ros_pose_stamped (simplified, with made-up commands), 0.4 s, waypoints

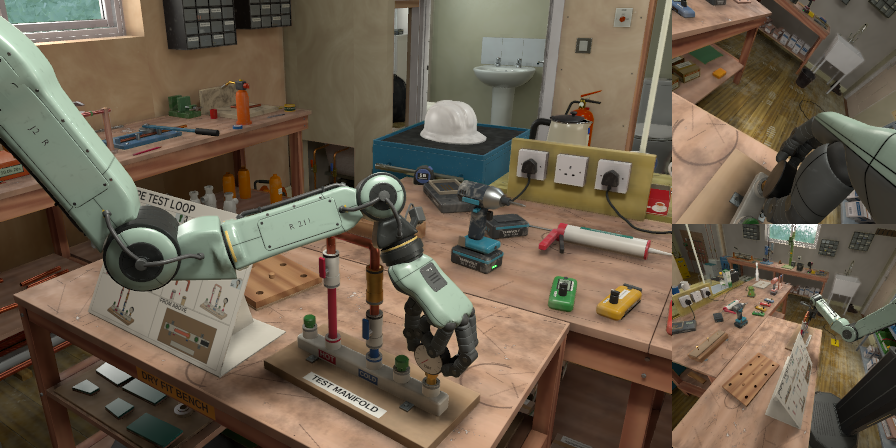R 348 -536 987, 7 11 -99, -35 -93 -13, 49, tips 19 21 149, 31 89 150, 8 89 149, -14 51 67. Base. Camera -436 -675 1516, 87 33 -37, 35 -94 -2
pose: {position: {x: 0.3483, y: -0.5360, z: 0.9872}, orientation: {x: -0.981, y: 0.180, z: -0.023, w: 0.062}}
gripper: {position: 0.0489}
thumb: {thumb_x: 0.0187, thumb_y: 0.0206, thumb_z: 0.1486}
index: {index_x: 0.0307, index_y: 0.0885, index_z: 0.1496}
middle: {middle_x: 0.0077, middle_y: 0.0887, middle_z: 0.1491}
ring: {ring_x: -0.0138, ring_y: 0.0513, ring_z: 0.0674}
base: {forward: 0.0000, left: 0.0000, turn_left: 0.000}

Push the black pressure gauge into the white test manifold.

pose: {position: {x: 0.3472, y: -0.5345, z: 0.9919}, orientation: {x: -0.981, y: 0.180, z: -0.020, w: 0.067}}
gripper: {position: 0.0343}
thumb: {thumb_x: 0.0223, thumb_y: 0.0525, thumb_z: 0.1414}
index: {index_x: 0.0288, index_y: 0.0735, index_z: 0.1468}
middle: {middle_x: 0.0072, middle_y: 0.0746, middle_z: 0.1457}
ring: {ring_x: -0.0137, ring_y: 0.0514, ring_z: 0.0673}
